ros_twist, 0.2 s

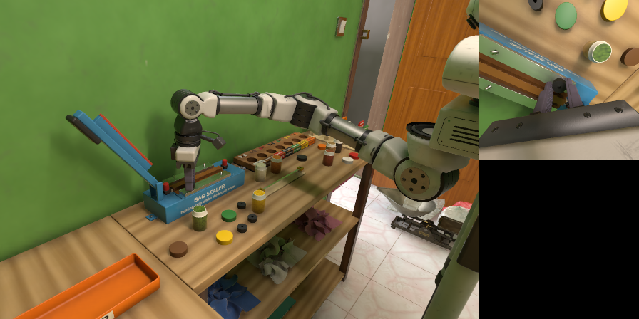R 728 303 84, 1 -1 -100, -67 74 -2, 25. Base. Camera 149 743 495, 61 -67 -42, -73 -68 4

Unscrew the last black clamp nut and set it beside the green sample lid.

twist: {linear: {x: -0.002, y: -0.001, z: 0.000}, angular: {x: 0.00, y: 0.03, z: 2.18}}
gripper: {position: 0.021}
cmd_vel: {linear: {x: 0.000, y: 0.000}, angular: {z: 0.00}}
